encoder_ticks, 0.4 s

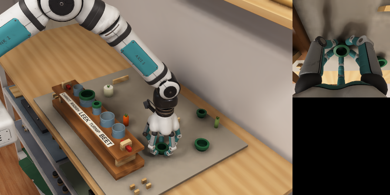R joints 22 48 92 0 39 34, 596 -217 886, 0 0 -100, 56 -83 0, 44, tips 0 -28 147, 31 -10 146, 18 25 147, -18 25 147, -28 -9 147. Torso joints 754. Base. Camera 3 -905 1729, 49 65 -58, 82 -58 4
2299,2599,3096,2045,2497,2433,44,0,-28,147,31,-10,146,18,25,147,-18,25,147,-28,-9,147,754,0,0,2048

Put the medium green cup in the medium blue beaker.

2299,2590,3099,2045,2503,2432,43,0,-28,146,24,-8,146,18,24,147,-17,25,147,-27,-9,147,754,0,0,2048
